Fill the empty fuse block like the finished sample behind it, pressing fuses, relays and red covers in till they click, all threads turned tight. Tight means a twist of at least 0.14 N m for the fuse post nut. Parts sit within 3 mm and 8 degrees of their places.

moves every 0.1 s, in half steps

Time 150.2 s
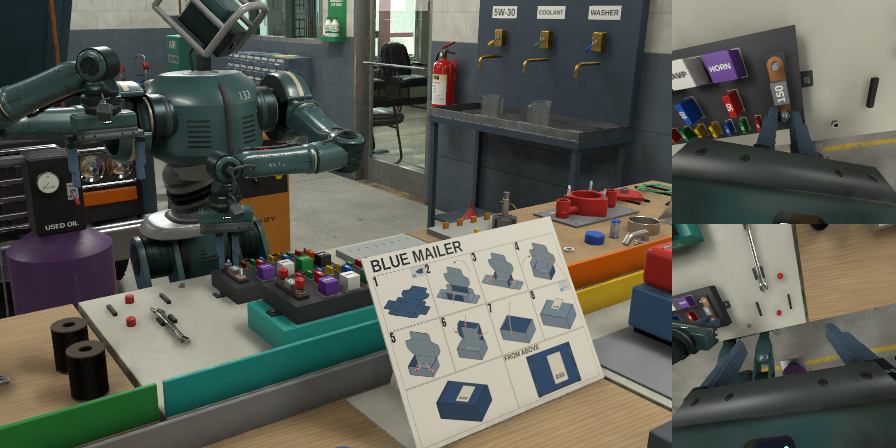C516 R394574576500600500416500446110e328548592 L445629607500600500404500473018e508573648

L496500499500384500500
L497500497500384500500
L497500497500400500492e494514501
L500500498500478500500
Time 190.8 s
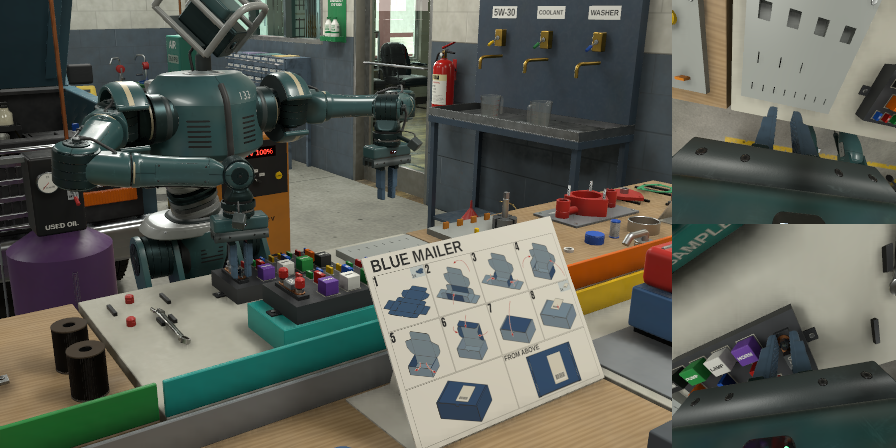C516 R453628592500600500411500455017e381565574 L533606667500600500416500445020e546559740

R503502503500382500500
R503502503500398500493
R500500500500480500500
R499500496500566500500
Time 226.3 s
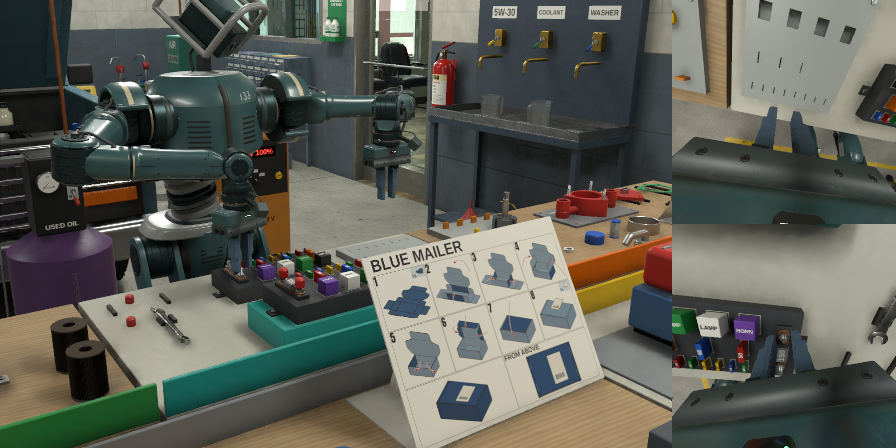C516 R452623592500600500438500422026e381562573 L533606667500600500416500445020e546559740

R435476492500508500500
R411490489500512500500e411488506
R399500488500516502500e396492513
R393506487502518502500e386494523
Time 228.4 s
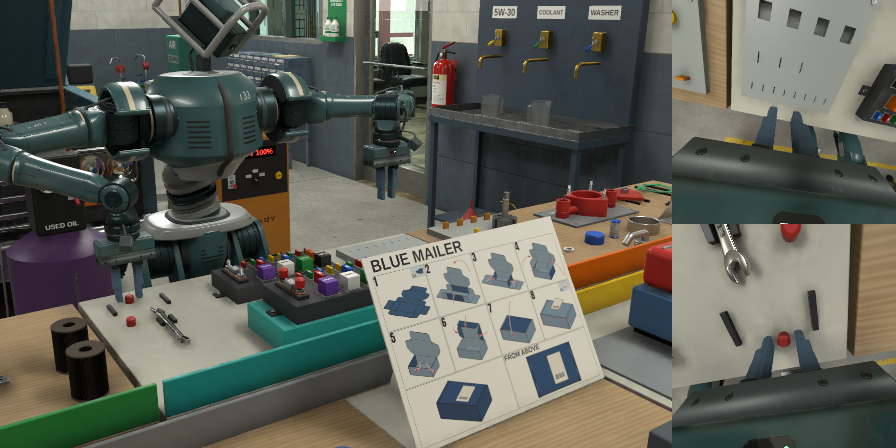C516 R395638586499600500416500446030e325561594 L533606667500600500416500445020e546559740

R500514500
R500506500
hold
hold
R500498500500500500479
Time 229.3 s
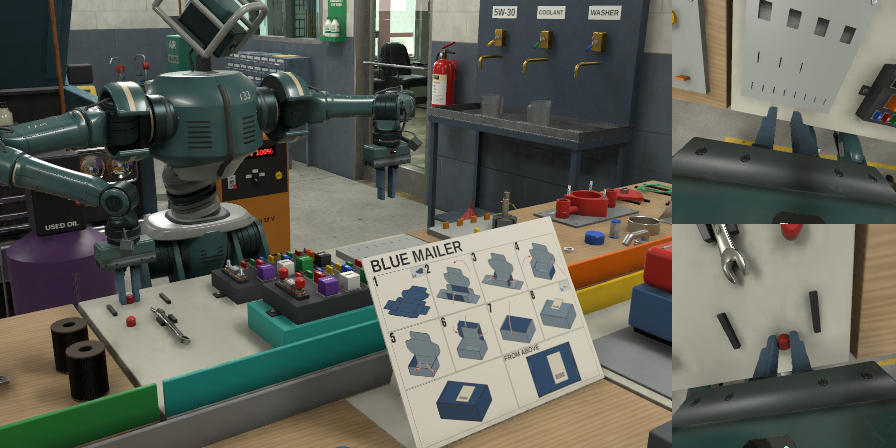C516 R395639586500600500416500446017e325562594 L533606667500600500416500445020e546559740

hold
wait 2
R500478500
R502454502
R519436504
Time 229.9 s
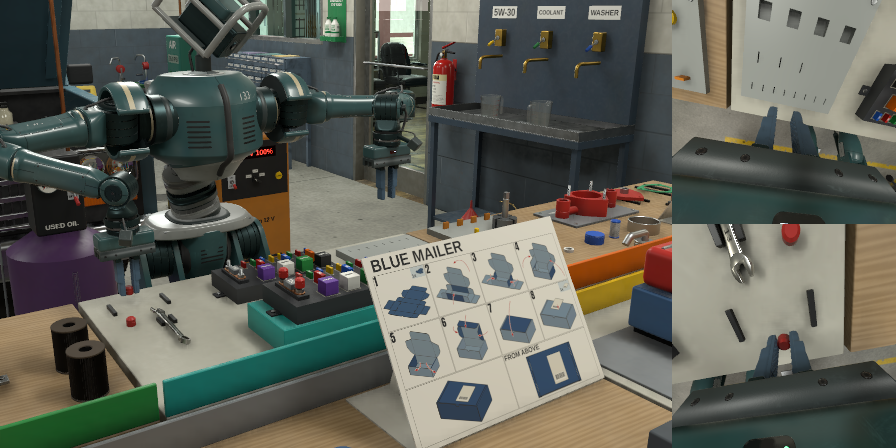C516 R395634586500600500416500446017e324561595 L533606667500600500416500445020e546559740

R542434505
R570444509e559490450
R591458512
R603468514
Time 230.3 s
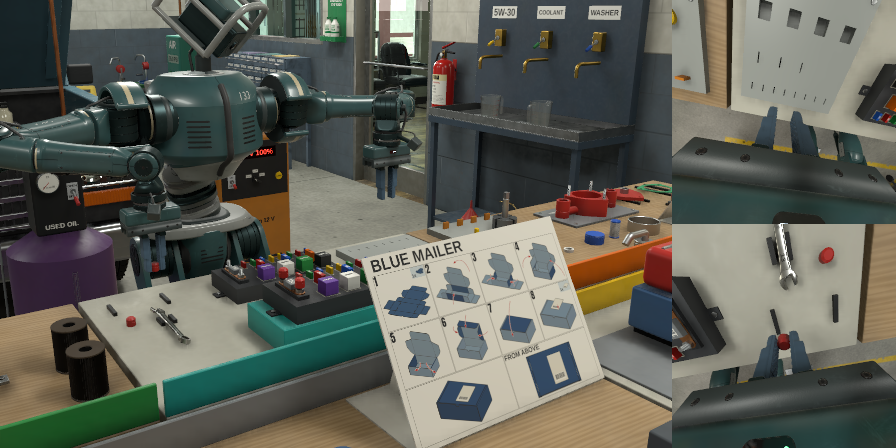C516 R412622588500600500416500446017e336559586 L533606667500600500416500445020e546559740

R608478515
R608486515
R608492515
R610498516
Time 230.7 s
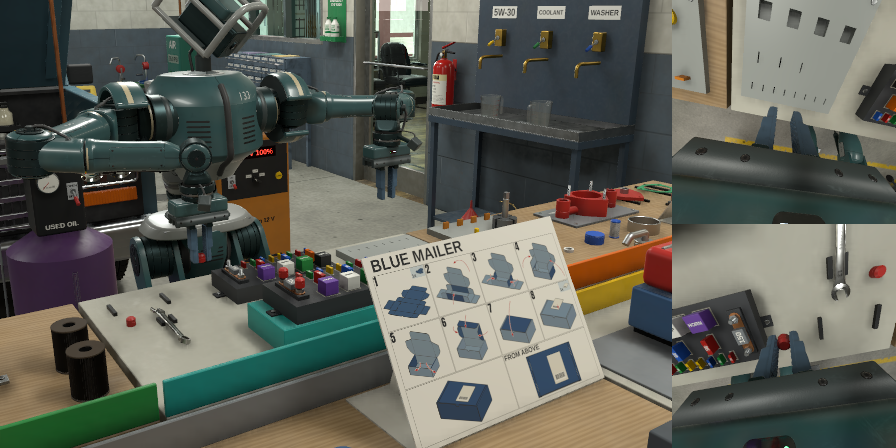C516 R435619591499600500416500446017e360559575 L533606667500600500416500445020e546559740

R606506515e609498484
R585514512e591502494
R561516509
R532512505
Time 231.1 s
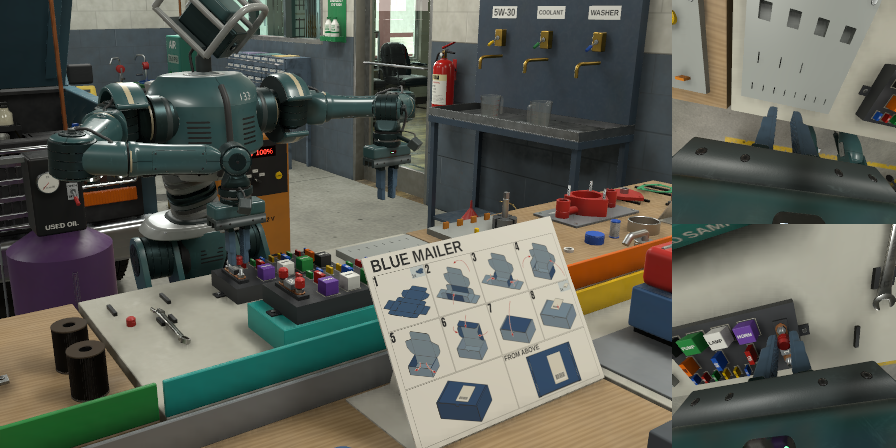C516 R451621593499600501416500446017e380560573 L533606667500600500416500445020e546559740

hold
hold
hold
R498508498
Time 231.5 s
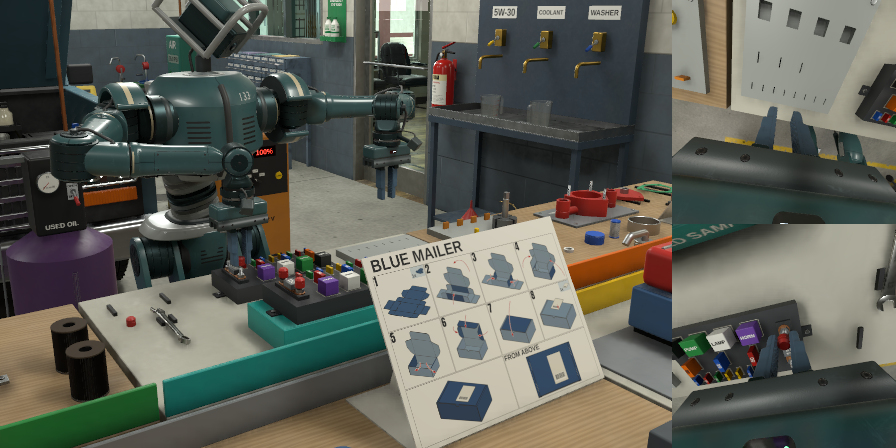C516 R452622593500600501416500446017e381561573 L533606667500600500416500445020e546559740

R498514498
R498518498
R500520500
R500526500
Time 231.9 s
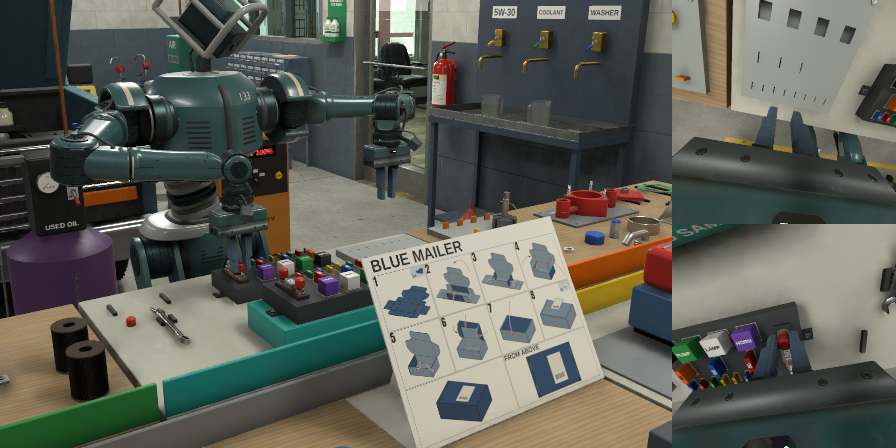C516 R452626593500600500416500446017e381562573 L533606667500600500416500445020e546559740

R500530500
R498526500
R498524500
R498510500
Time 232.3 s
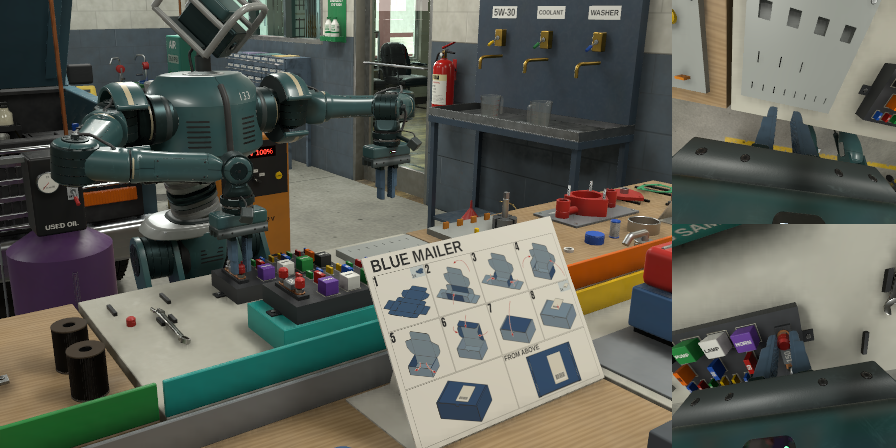C516 R452626593500600500416500446017e381563574 L533606667500600500416500445020e546559740

R498498500
R498496500
hold
hold
hold
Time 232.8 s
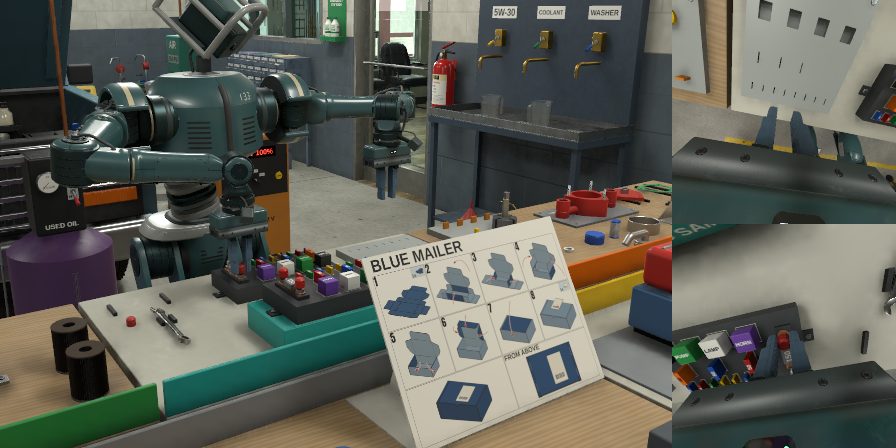C516 R452626593500600501416500446017e381563574 L533606667500600500417500445020e546560740

R500500500
hold
hold
hold
R500500500500500500512
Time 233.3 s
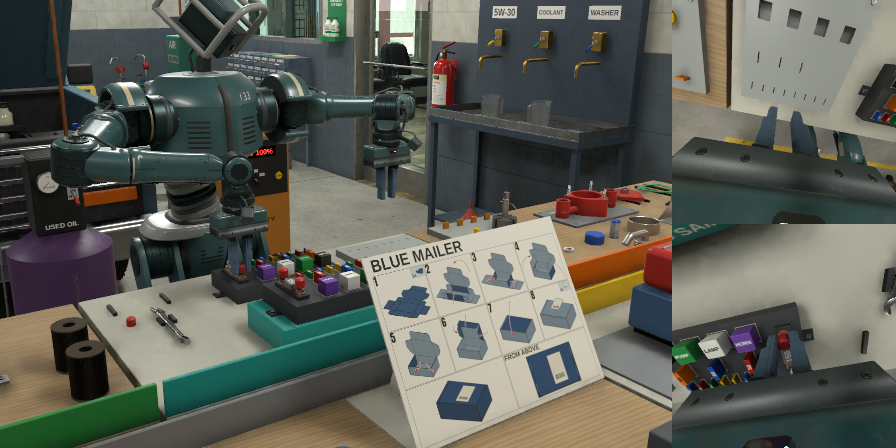C516 R452626593500600501416500446018e381563574 L533606667500600500416500445020e546559740

hold
hold
hold
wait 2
R498478500
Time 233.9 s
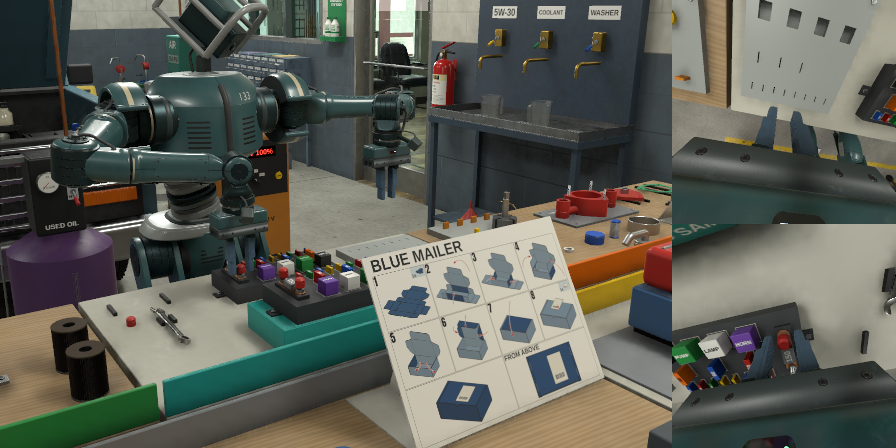C516 R452626593500600501416500446029e381563574 L533606667500600500416500445020e546559740

R493460497
R471462480
R444478459
R424492445
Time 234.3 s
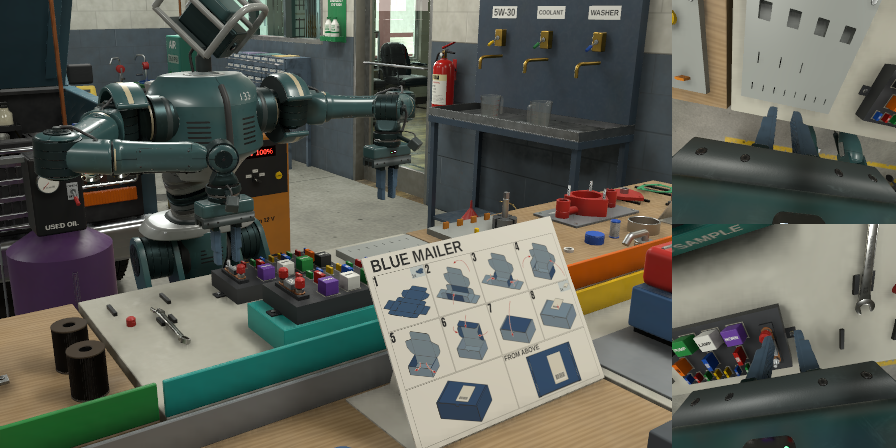C516 R444619587500600501416500446029e373560573 L533606667500600500416500445020e546559740

R414502437
R412510436
R412514436
R409520434
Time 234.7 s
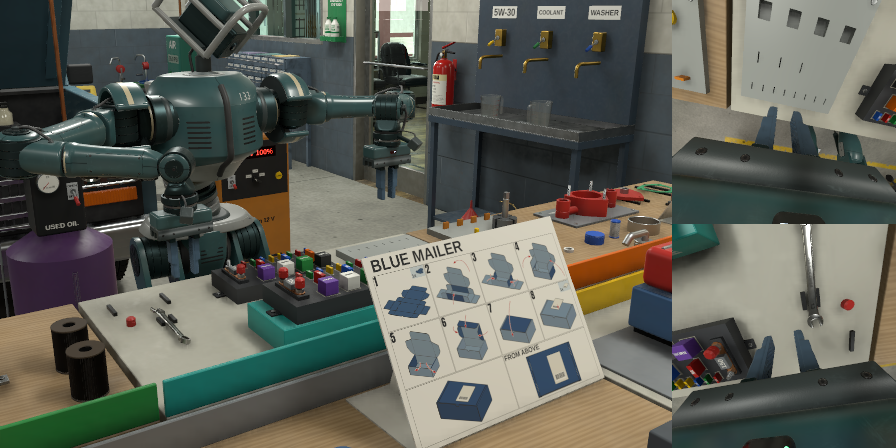C516 R425621574500600501416501446029e353560577 L533606667500600500416500445020e546559740

R412524436
R414530437
R419536440498500500500
R439542454
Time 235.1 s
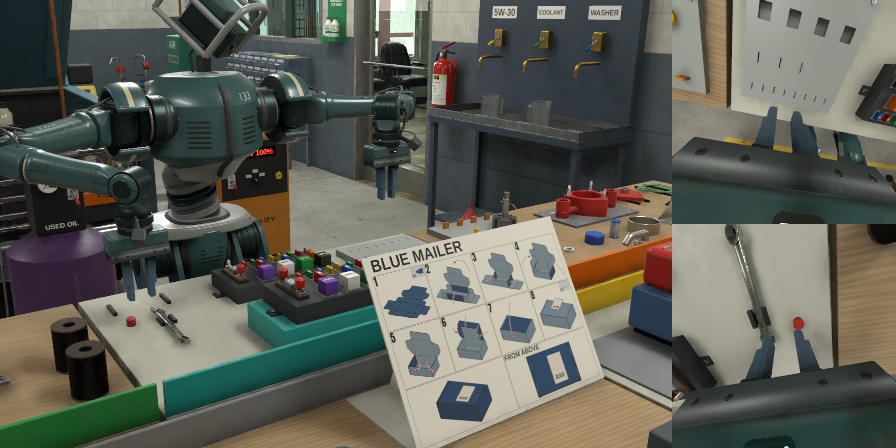C516 R409627562500600500416500446029e338561584 L533606667500600500416500445020e546559740

R461540472
R482526485
hold
hold
hold
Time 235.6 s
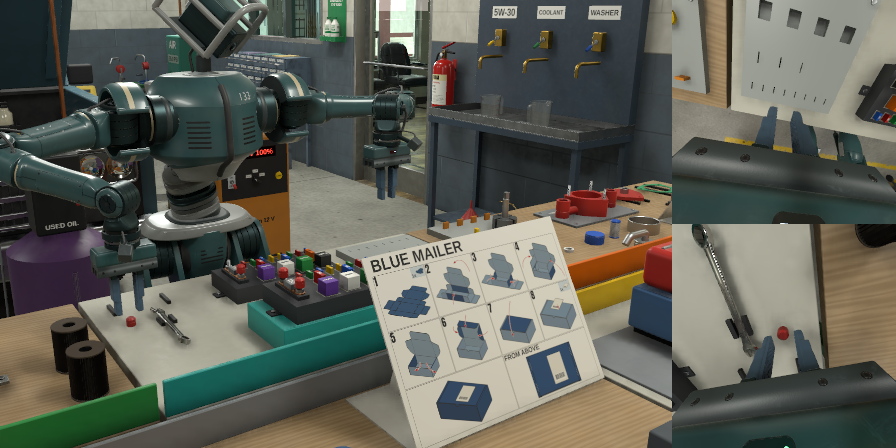C516 R403633558500600500416500446029e336563586 L533606667500600500416500445020e546559740

hold
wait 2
R502500502e502490498
Re503490497
hold
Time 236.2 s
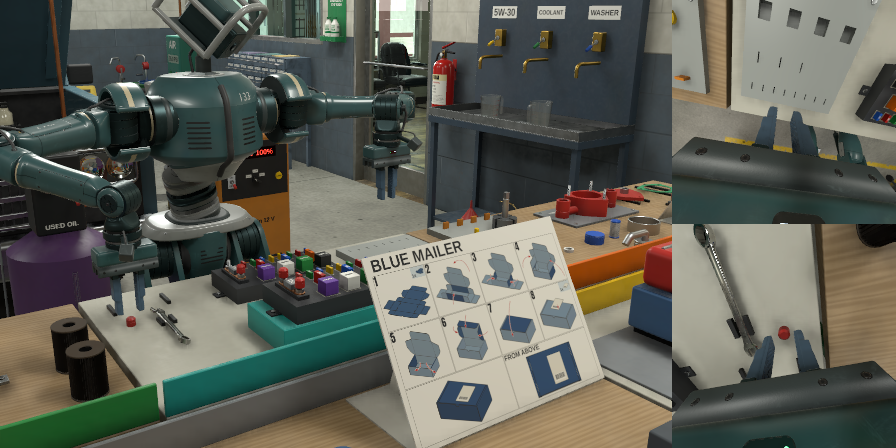C516 R404632558500600500416500446029e336561585 L533606667500600500416500445020e546560740

hold
R500522500
R500540500
R498538500
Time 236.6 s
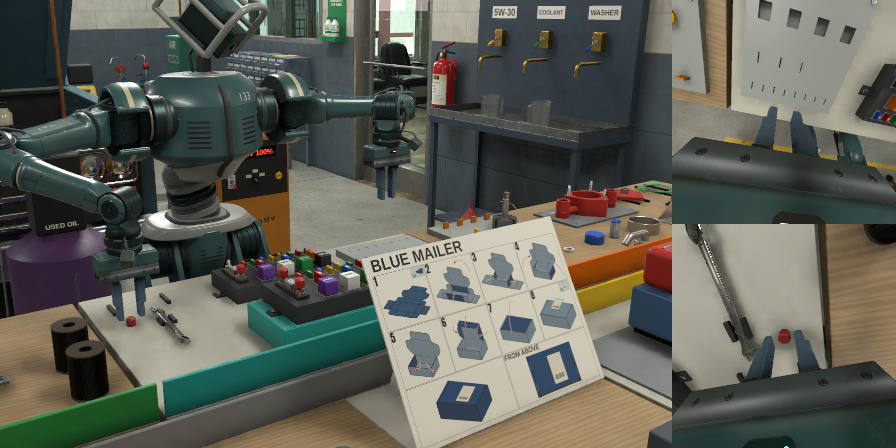C516 R404635558500600500416500446029e337562585 L533606667500600500416500445020e546559740

R500520500
R500508500
hold
hold
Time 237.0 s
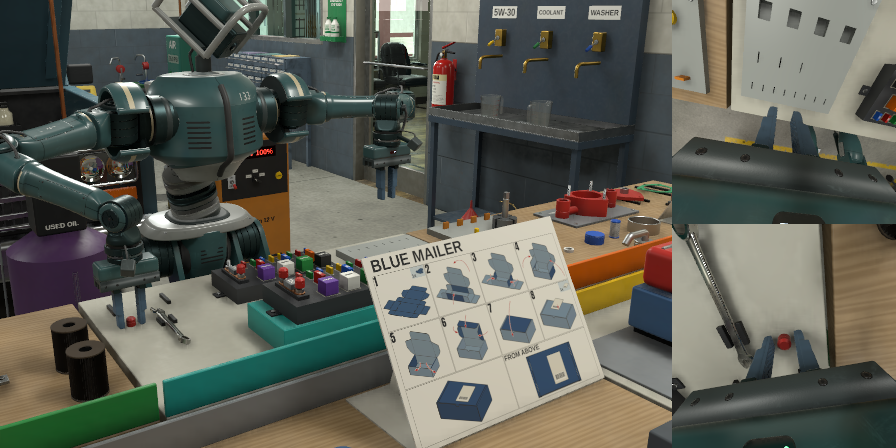C516 R404640558500600500416500446029e338563585 L533606667500600500416500445020e546559740

R500500500500500500480
hold
hold
hold
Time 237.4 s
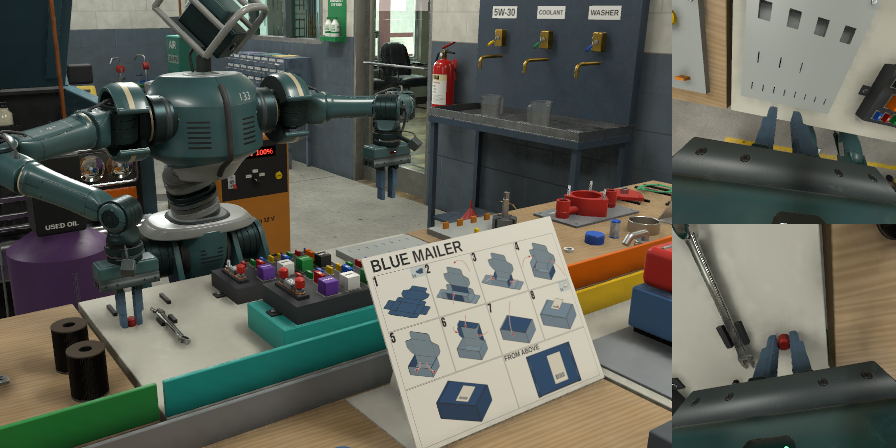C516 R403640558500600500416500446017e338563585 L533606667500600500416500445020e546559740

hold
hold
R500476500
R500452502
R511440512
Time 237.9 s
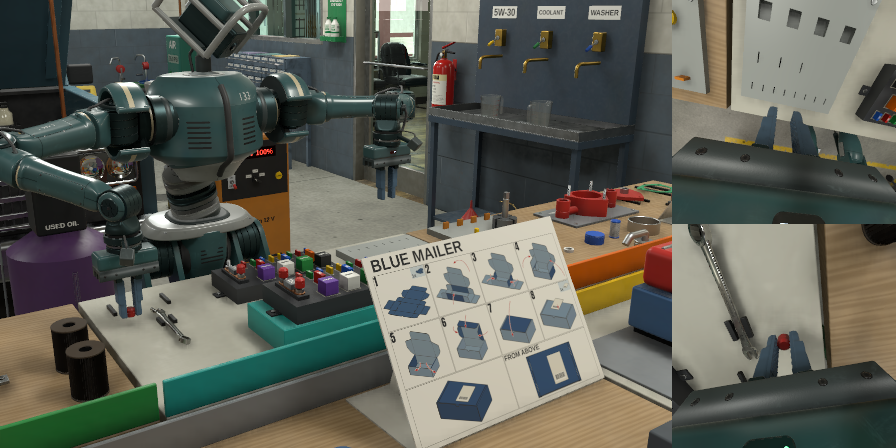C516 R404635559500600500416500446017e337562585 L533606667500600500416500445020e546559740

R523440528
R541448548
R553458564
R559470573
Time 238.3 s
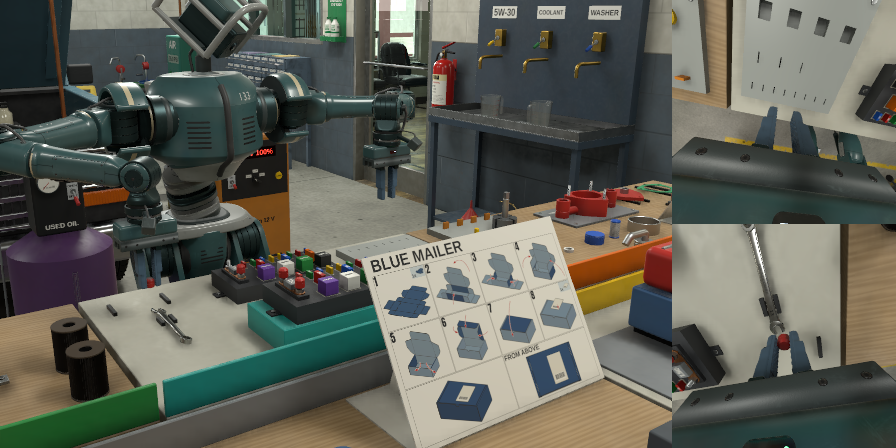C516 R411623568500600500416500446017e340560583 L533606667500600500416500445020e546559740

R564478576
R564486576
R565490578e568492473
R565494578e572492474
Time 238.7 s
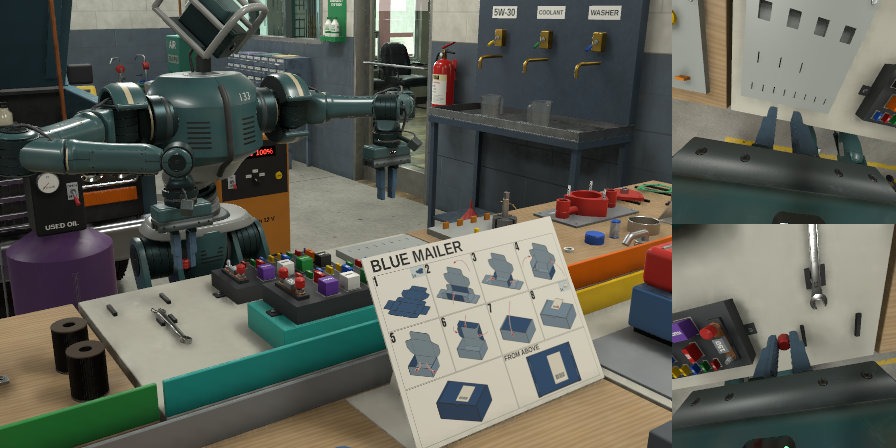C516 R427620586500600500416500446017e352559578 L533606667500600500416500445020e546560740

R564498576e581500478
R564504576
R561506572
R550512560
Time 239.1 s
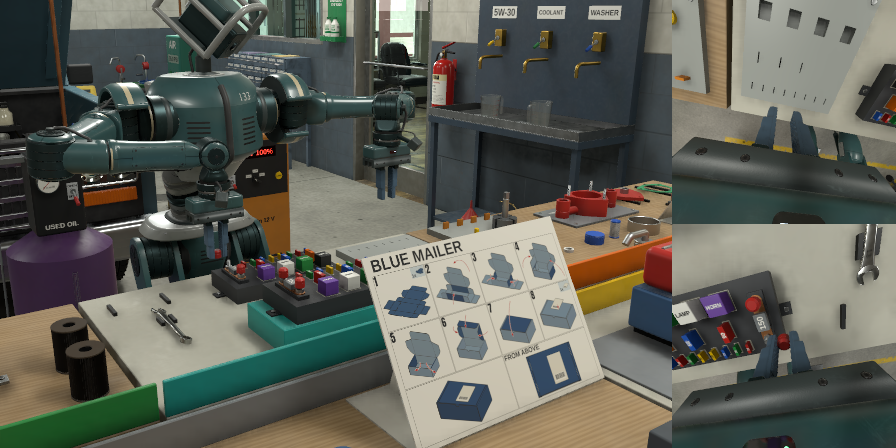C516 R441620602500600500416500446017e370560574 L533606667500600500416500445020e546560740

R536516541
R517512521
hold
hold
hold
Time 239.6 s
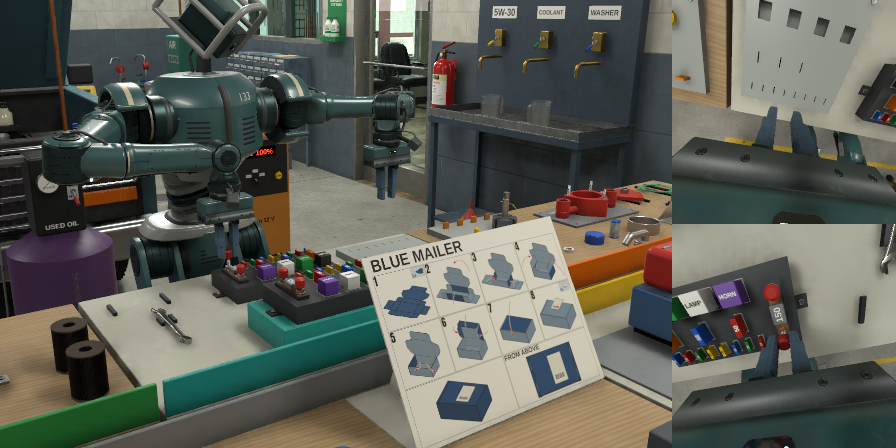C516 R444622606500600500416500446017e377562573 L533606667500600500416500445020e546560740

hold
hold
R500500498
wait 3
R500506500
R500512500
R500518500
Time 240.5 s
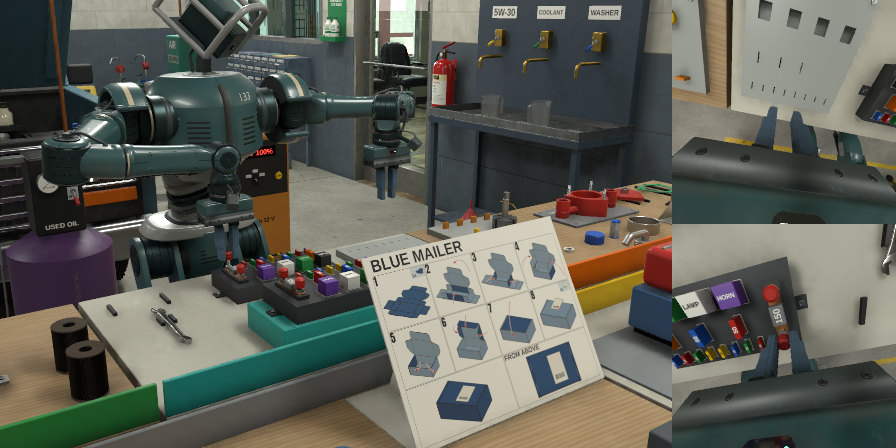C516 R444623606500600500416500446017e377563573 L533606667500600500416500445020e546560740

R500520500
R500526500
R500530500
R500528500
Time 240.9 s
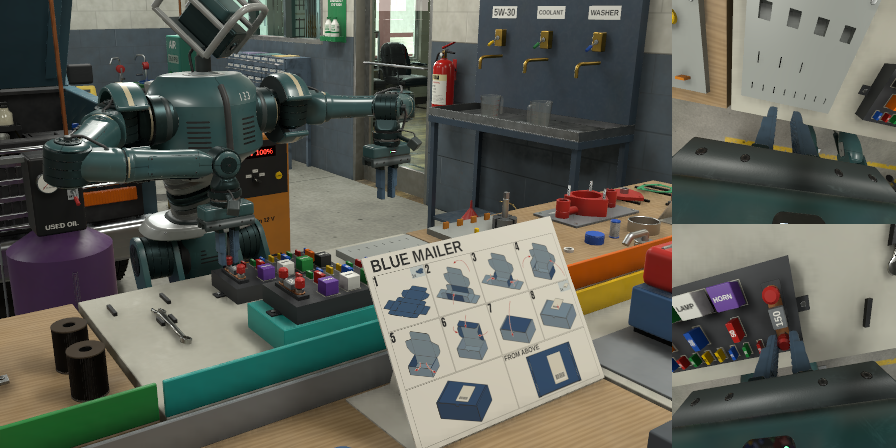C516 R444626606501600499416500446017e377564574 L533606667500600500416500445020e546559740

hold
R498512500
R498500500
R498498500
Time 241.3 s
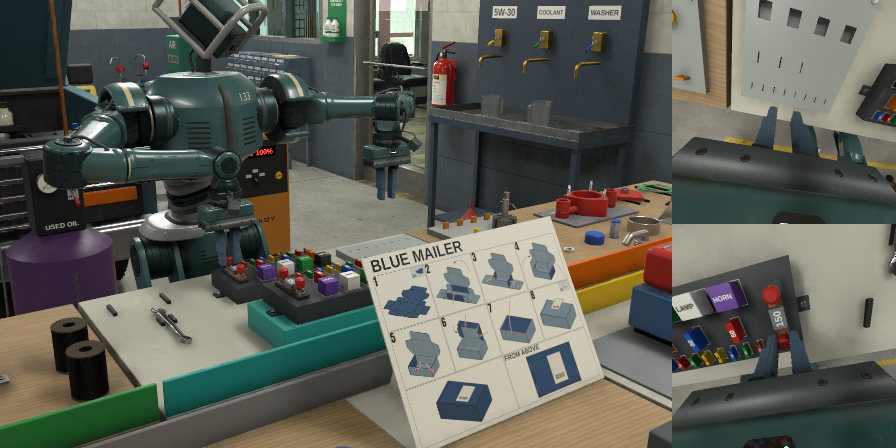C516 R444626606500600500416500446017e377564574 L533607667500600500416500445020e546560740

hold
hold
hold
R498496500500500502512
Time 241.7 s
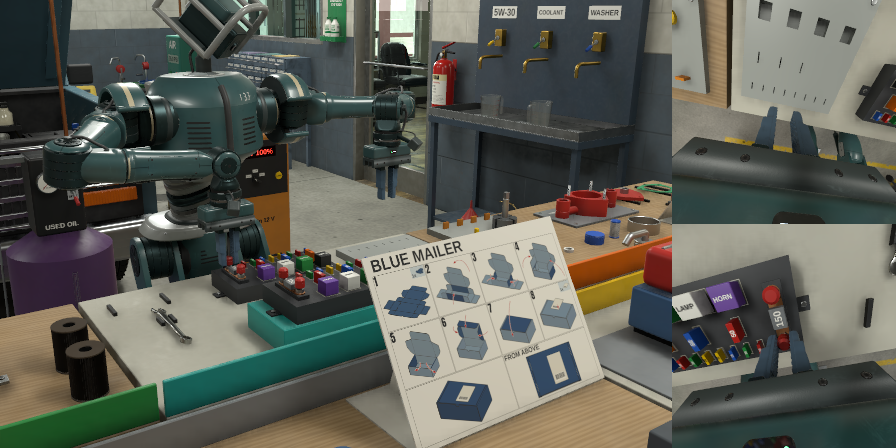C516 R444626606501600500416500446017e377564574 L533606667500600500417500445020e546560740

hold
hold
hold
hold
hold
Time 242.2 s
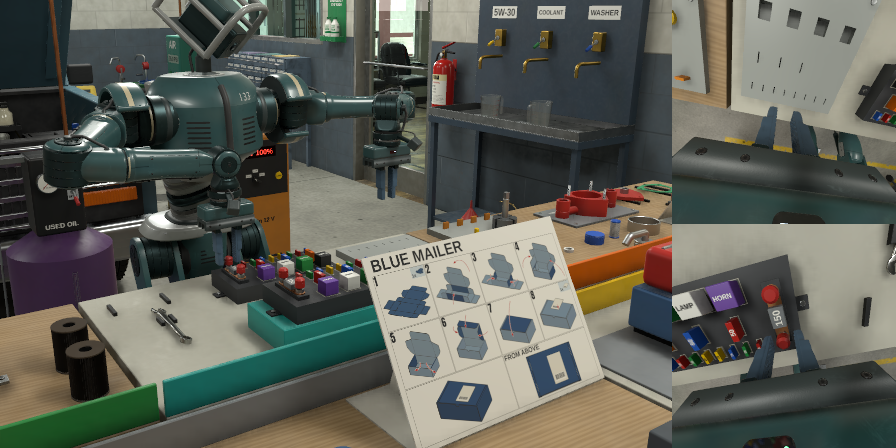C516 R444626606500600500416500446029e377564574 L533606667500600500416500445020e546560740

R500482500
R500460500500500500540
R496440499500500500540
R491430496500500500540
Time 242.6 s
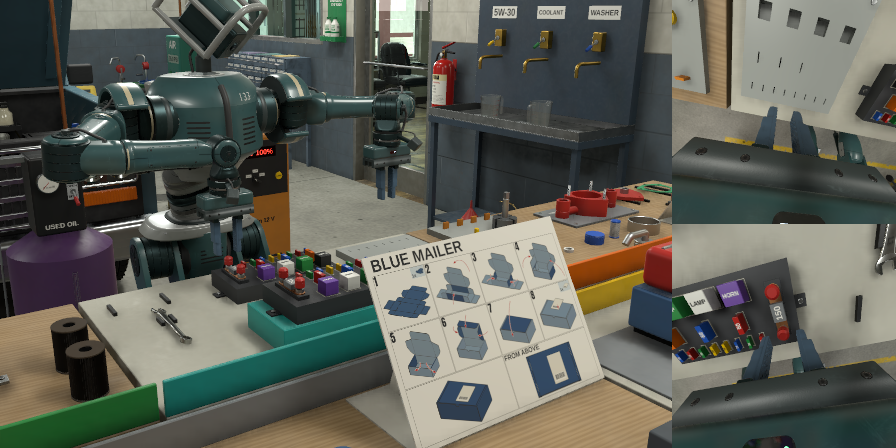C516 R444618606500600500416500446039e377560573 L533606667500600500416500445020e546560740

R479420490500500500540
R465416483500500500540
R450420476500500500533e438458508
R437432473
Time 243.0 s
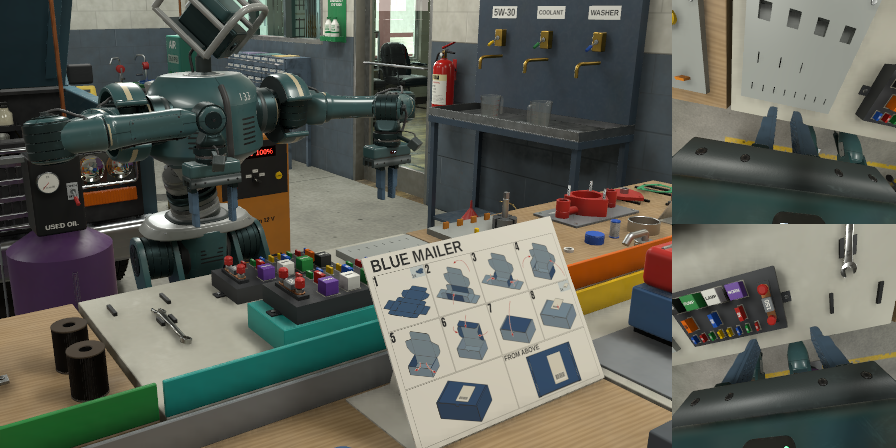C516 R438603603500600500416500446071e368552574 L533606667500600500416500445020e546560740

R428444469
R420456465
R416466461
R413476460
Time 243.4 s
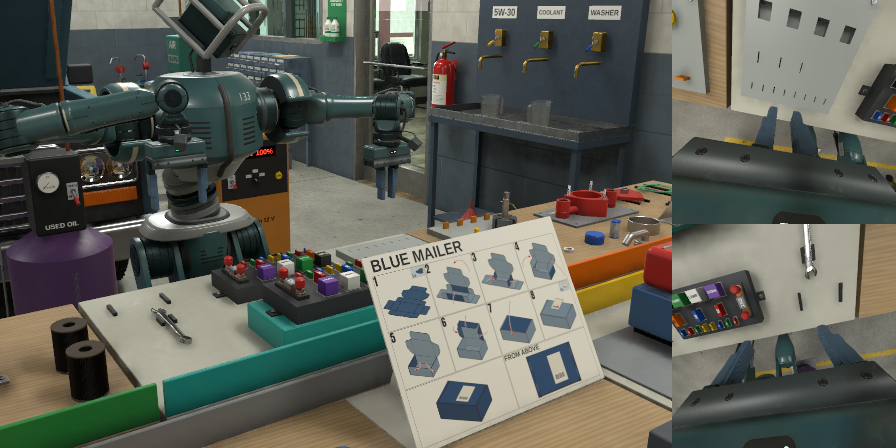C516 R420590595501600500416500446090e348550579 L533606667500600500416500445020e546560740

R411488460
R416496461
R432506470
R454514479
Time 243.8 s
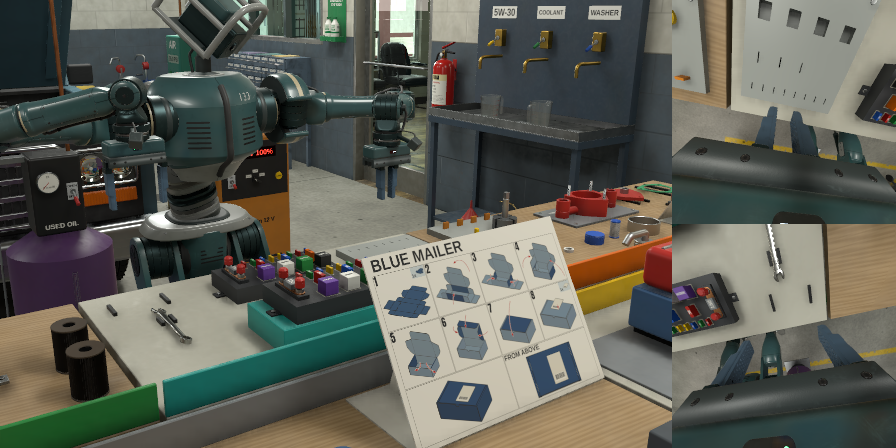C516 R402589588500600500416500446090e330553590 L533606667500600500416500445020e546560740

R477512489
R493506495
hold
hold
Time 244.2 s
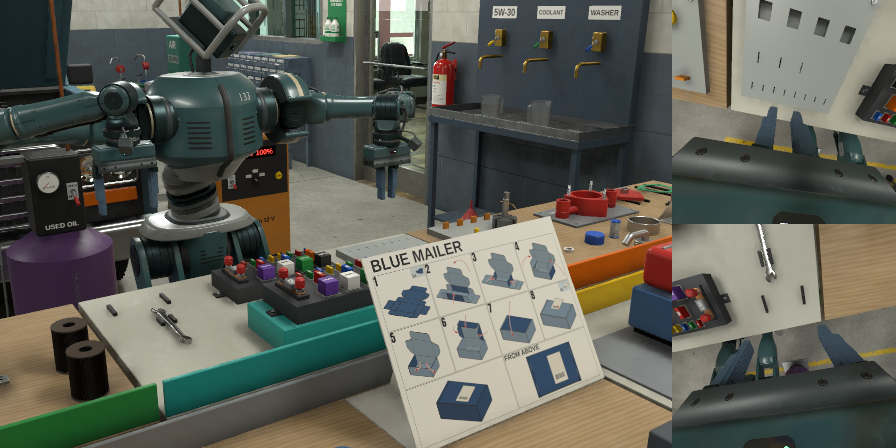C516 R399591586500600500416500446090e327554592 L533606667500600500417500445020e546560740

hold
hold
hold
hold
